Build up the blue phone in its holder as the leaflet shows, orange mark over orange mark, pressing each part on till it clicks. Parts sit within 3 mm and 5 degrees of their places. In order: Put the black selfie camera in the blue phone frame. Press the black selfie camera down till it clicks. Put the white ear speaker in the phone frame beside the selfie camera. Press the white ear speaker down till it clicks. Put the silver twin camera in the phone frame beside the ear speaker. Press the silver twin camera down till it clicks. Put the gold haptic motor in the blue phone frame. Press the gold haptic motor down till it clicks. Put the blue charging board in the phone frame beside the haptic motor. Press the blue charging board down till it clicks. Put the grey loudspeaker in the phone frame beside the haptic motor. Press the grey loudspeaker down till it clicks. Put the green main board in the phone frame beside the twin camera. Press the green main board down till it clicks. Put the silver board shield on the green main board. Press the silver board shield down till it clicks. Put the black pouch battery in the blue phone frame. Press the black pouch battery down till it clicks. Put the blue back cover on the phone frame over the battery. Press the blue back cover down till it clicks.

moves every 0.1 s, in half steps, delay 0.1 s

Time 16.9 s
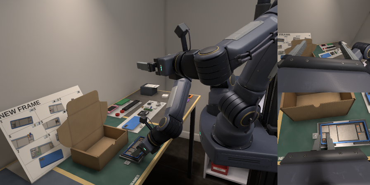C519 R489630423439572534549500587016e553542460 L510527404452507587587490549110e603494387

hold
hold
hold
hold
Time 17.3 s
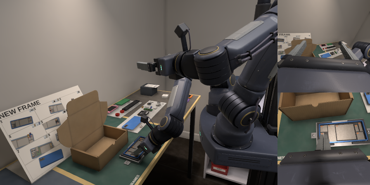C519 R489629423439572534549500587000e553541460 L510527404452507587587490549110e603494387

R503502501
R503508501
R503512501
R503512501
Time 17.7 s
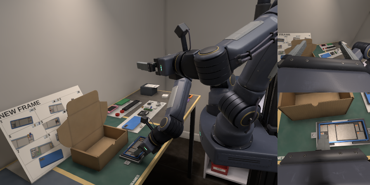C519 R490631423439572534549500587000e553542460 L510527404452507587587490549110e603494387

R503512501
R503516501
R503518501
hold
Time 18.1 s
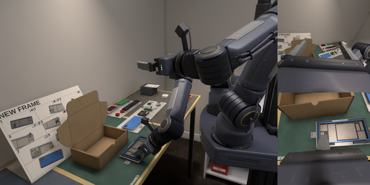C519 R490631423438571535549500587000e553543459 L511527404452507587587490549110e603494387

R503512501
R503506501
R503502501
R503500501
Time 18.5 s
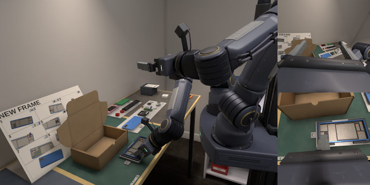C519 R490631423439571535549500587000e553542459 L510527404452507587587490549110e603494387

R503500501497500499500
hold
hold
R503486505500496500500
